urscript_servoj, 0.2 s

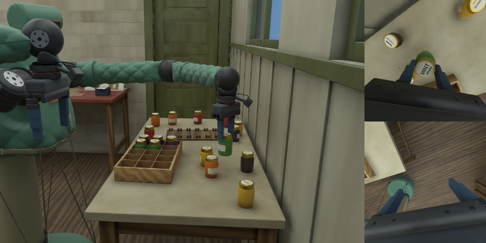R joints 44 106 -29 120 -72 97 -158, 484 -625 314, 0 0 -100, 0 -100 0, 110. L joints 93 5 -89 65 -88 91 21, 903 -173 176, 1 0 -100, -63 -78 -1, 46. Torso joints 606. Base. Camera 893 -1303 526, -13 96 -26, 99 14 0
servoj([0.7694, 1.8490, -0.5114, 2.0972, -1.2624, 1.6997, -2.7640]) # right
rq_move(0) # right
servoj([1.6302, 0.0815, -1.5524, 1.1331, -1.5418, 1.5963, 0.3734]) # left
rq_move(149) # left
set_torso([0.606])
set_base([0.000, 0.000, 0.0000])

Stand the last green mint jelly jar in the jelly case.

servoj([0.7691, 1.8495, -0.5129, 2.0959, -1.2631, 1.6990, -2.7659]) # right
servoj([1.6300, 0.1778, -1.5468, 1.3235, -1.5308, 1.6039, 0.4678]) # left
rq_move(172) # left
set_base([0.000, 0.000, 0.0003])
